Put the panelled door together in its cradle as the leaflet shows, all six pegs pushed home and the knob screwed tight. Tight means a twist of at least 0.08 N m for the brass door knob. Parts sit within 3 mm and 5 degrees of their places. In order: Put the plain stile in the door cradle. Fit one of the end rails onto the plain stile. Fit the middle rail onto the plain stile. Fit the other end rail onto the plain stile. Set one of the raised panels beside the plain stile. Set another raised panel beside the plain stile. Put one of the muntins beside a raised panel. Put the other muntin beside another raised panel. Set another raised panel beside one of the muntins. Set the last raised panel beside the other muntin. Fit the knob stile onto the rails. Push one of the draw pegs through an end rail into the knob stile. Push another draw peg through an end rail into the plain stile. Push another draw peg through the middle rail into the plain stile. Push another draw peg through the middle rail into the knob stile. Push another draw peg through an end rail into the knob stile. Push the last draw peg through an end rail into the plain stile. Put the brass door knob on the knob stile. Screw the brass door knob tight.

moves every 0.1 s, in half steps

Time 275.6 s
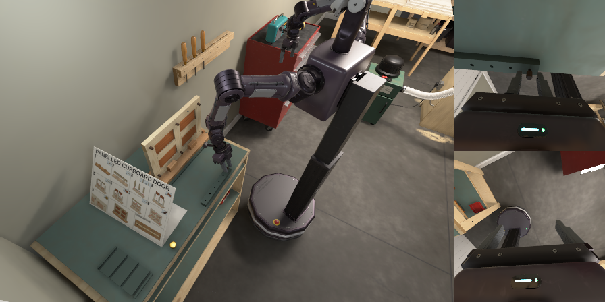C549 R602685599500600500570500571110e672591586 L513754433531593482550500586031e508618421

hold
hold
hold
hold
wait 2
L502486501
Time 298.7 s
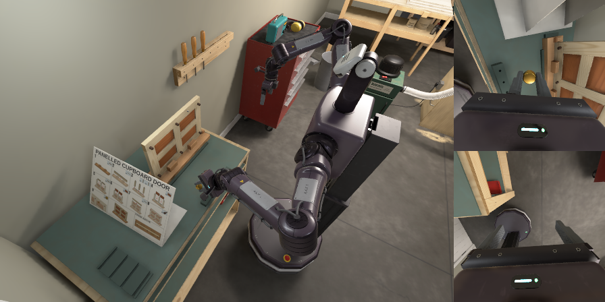C549 R566710529500600500550500587110e637615535 L479729392444577532443437553027e551646308

L496474553528476505500
L497476551528476503500
L497474551529478501500
L497474551529478501500
L494474552530478504500
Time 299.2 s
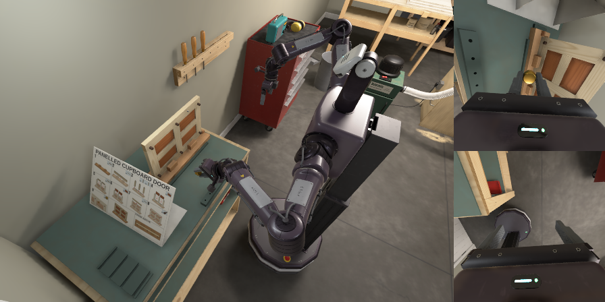C549 R566710529500600500550500587110e638615535 L477722406435566538436426520027e546653310

L494474552530480504500
L496476553531482502500
L495474550533482500500
L495474550533482500500
L495474550533482500500
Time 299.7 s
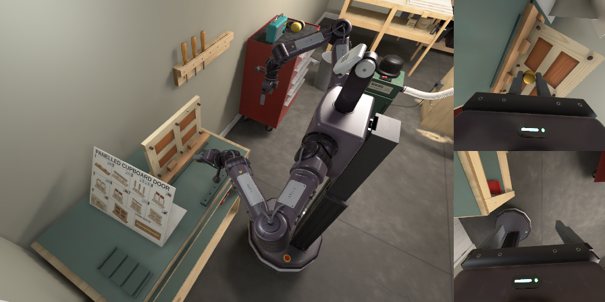C549 R566710529500600500550500587110e638615535 L475716421426553543437424485027e539662314

L495476550533484500500
L495476550533486500500
L495474550533486500500
L495474550535486501500
L495474550535488501500e475544539
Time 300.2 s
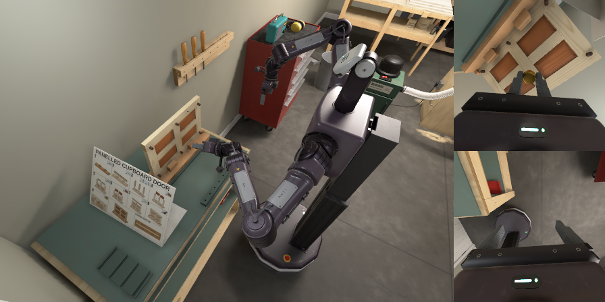C549 R566710529500600500550500587110e638615535 L472709435420538546441435453027e532674321

L495474550535488501500
L495472550535490499500
L495474550535490499500
L495472550537492500500
L495474550537494500500
